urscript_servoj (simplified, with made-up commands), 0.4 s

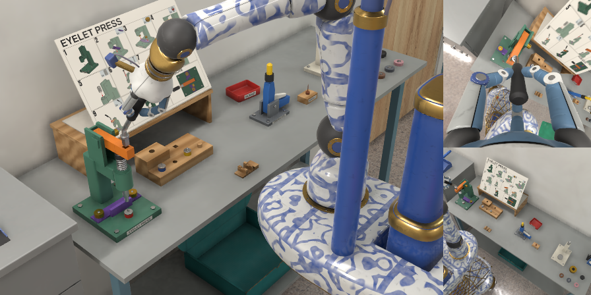R joints -26 3 39 99 -37 67 162, 372 334 367, 58 -1 -81, 6 -100 6, 17, tips 0 -16 146, 15 8 147, -14 8 145. Torso joints 504. Base. Camera -543 1037 1033, 57 -60 -56, -74 -68 -2
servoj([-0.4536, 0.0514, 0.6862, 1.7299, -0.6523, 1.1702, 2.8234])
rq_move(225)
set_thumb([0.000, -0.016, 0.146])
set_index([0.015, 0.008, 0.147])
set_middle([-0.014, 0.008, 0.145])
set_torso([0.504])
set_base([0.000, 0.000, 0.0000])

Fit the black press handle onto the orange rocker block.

servoj([-0.4543, 0.0563, 0.6846, 1.7529, -0.6628, 1.1488, 2.8420])
rq_move(252)
set_thumb([0.000, 0.006, 0.133])
set_index([-0.013, -0.010, 0.126])
set_middle([0.012, -0.006, 0.127])
set_base([0.000, 0.000, 0.0003])
